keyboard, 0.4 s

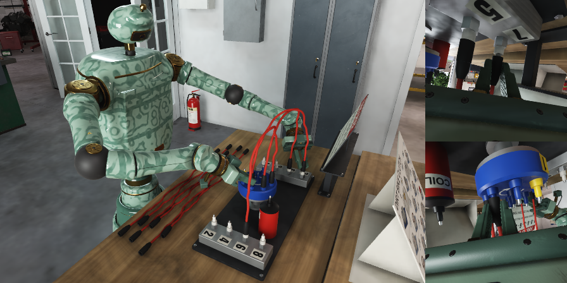R 112 560 813, 77 58 27, -33 1 94, 16. L 339 617 987, 8 57 -82, 100 -1 10, 16. Base. Camera 709, -1 46 89, 100 2 0

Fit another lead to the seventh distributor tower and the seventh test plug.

R> f11 j1 x16 L> d1 f10 s1 x16
